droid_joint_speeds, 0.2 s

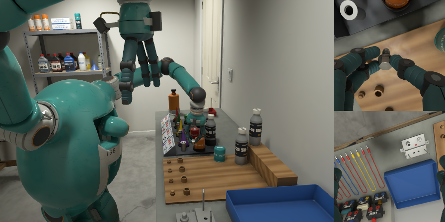R joints -14 147 44 71 -40 109 110, 388 -327 493, 0 0 -100, 0 100 0, 126, tips 0 -75 146, 12 74 147, -12 74 147. L joints 104 69 -101 107 -81 78 48, 431 269 117, -8 16 -98, 99 -13 -10, 11, tips 0 9 146, 12 -20 147, -12 -19 149. Torso joints 478. Base. Camera 534 -736 572, -22 93 -29, 98 22 -4

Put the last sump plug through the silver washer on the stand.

[0.00, 0.00, 0.00, 0.00, 0.00, 0.00, 0.00, 0.00, 0.000, 0.000, 0.000, 0.000, 0.000, 0.000, 0.000, 0.000, 0.000, -0.07, 0.46, 0.02, 0.16, 0.18, -0.34, -0.33, 1.00, 0.000, 0.000, 0.000, 0.000, 0.000, 0.000, 0.000, 0.000, 0.000, 0.000, 0.000, 0.000, 0.00]
